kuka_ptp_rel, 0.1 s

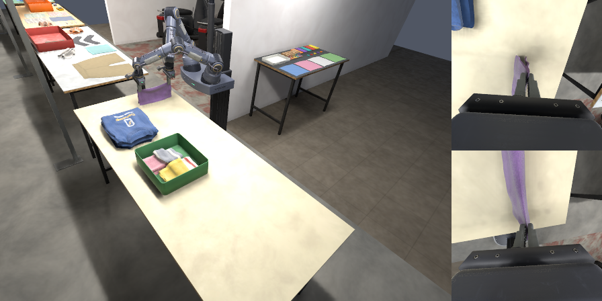R joints -43 44 -11 116 -29 42 57, 348 -48 129, 1 -20 -98, 4 -98 21, 5. L joints -18 67 2 57 -12 59 28, 601 -38 131, 0 -21 -98, 4 -98 21, 4. Torso joints 577. Base. Camera 1211 1706 1045, -51 -57 -64, -78 62 8

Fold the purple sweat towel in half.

R: PTP_REL {A1 -1.77, A2 1.05, A3 -0.77, A4 -1.07, A5 -0.15, A6 3.09, A7 1.48}
R: GRIP(0.0)
L: PTP_REL {A1 1.61, A2 -0.40, A3 2.00, A4 0.72, A5 1.45, A6 -1.08, A7 -2.09}
L: GRIP(0.0)
